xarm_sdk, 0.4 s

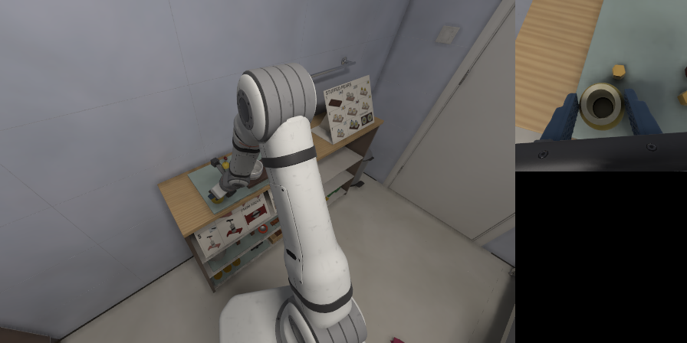R 553 220 869, 42 44 -80, 71 -70 -1, 51. Camera 5 137 1502, 71 -11 -70, -16 -99 0
arm.set_servo_cartesian([552.6, 220.3, 868.5, -179.3, -37.2, 45.1])
arm.set_gripper_position(394)

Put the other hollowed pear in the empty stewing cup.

arm.set_servo_cartesian([557.3, 213.6, 899.1, -179.5, -37.3, 44.7])
arm.set_gripper_position(370)
